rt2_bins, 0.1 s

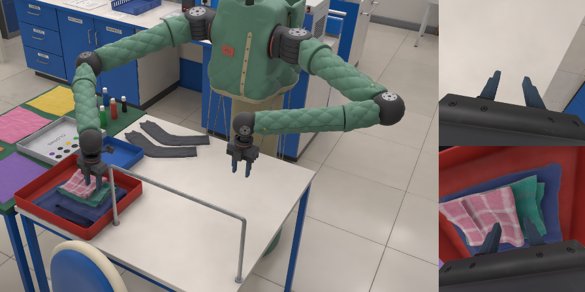R 894 -224 73, 0 -8 -100, 1 100 -8, 44. L 631 278 171, 0 0 -100, 0 100 0, 44. Base. Camera 1940 862 1242, -74 -38 -56, -48 87 4

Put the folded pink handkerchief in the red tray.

0 128 128 133 132 128 128 153 128 128 128 128 128 128 153 128 128 128
